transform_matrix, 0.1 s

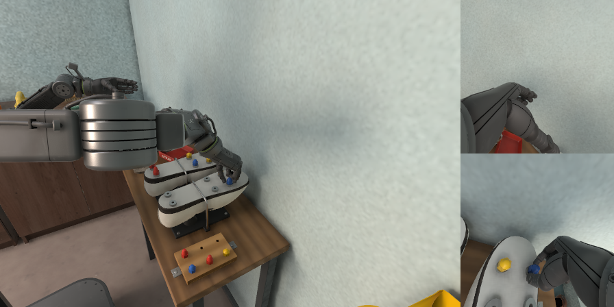R 607 -278 135, -1 0 -100, 83 -56 0, 9, tips 13 25 104, 13 55 106, 6 37 55, -8 34 49, -18 33 45. L 497 202 301, 51 -85 -9, -86 -52 2, 81, tips 13 10 103, 18 -89 104, 3 -89 105, -11 -90 102, -24 -88 86. Base. Camera 238 -736 592, 53 66 -53, 79 -61 3
right matrix: 0.556 0.831 -0.006 0.607 0.831 -0.556 0.000 -0.278 -0.003 -0.005 -1.000 0.135; gripper: 0.009; thumb: 0.013 0.025 0.104; index: 0.013 0.055 0.106; middle: 0.006 0.037 0.055; ring: -0.008 0.034 0.049; little: -0.018 0.033 0.045
left matrix: 0.066 -0.856 0.513 0.497 -0.065 -0.516 -0.854 0.202 0.996 0.023 -0.090 0.301; gripper: 0.081; thumb: 0.013 0.010 0.103; index: 0.018 -0.089 0.104; middle: 0.003 -0.089 0.105; ring: -0.011 -0.090 0.102; little: -0.024 -0.088 0.086
base: 0.000 0.000 0.000

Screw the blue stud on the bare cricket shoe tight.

right matrix: -0.035 0.999 -0.006 0.606 0.999 0.035 -0.003 -0.279 -0.003 -0.006 -1.000 0.135; gripper: 0.012; thumb: 0.013 0.022 0.104; index: 0.013 0.057 0.106; middle: 0.006 0.037 0.058; ring: -0.008 0.034 0.052; little: -0.017 0.032 0.046
left matrix: 0.065 -0.856 0.513 0.496 -0.066 -0.517 -0.854 0.202 0.996 0.021 -0.090 0.301
